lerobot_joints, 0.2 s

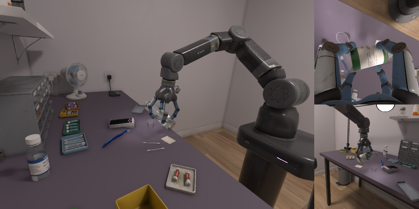R joints -89 -49 -104 107 122 -66 118, 414 -287 99, 6 -10 -99, 38 92 -7, 70, tips 0 -45 146, 43 -1 146, -1 42 146, -41 1 146. Camera 765 281 375, -47 -83 -31, -88 48 5
{"j1.pos": -89.2, "j2.pos": -48.7, "j3.pos": -104.3, "j4.pos": 107.0, "j5.pos": 121.8, "j6.pos": -65.5, "j7.pos": 118.1, "grip.pos": 47, "thumb_x.pos": 0.0, "thumb_y.pos": -44.6, "thumb_z.pos": 145.7, "index_x.pos": 43.1, "index_y.pos": -1.4, "index_z.pos": 146.1, "middle_x.pos": -1.5, "middle_y.pos": 41.5, "middle_z.pos": 145.8, "ring_x.pos": -41.3, "ring_y.pos": 1.0, "ring_z.pos": 145.6}

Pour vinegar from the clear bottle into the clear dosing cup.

{"j1.pos": -88.6, "j2.pos": -52.1, "j3.pos": -105.9, "j4.pos": 107.6, "j5.pos": 125.5, "j6.pos": -67.0, "j7.pos": 119.2, "grip.pos": 37, "thumb_x.pos": 0.0, "thumb_y.pos": -34.6, "thumb_z.pos": 143.5, "index_x.pos": 26.9, "index_y.pos": 9.4, "index_z.pos": 141.8, "middle_x.pos": 9.2, "middle_y.pos": 26.5, "middle_z.pos": 141.8, "ring_x.pos": -26.4, "ring_y.pos": -9.1, "ring_z.pos": 141.6}
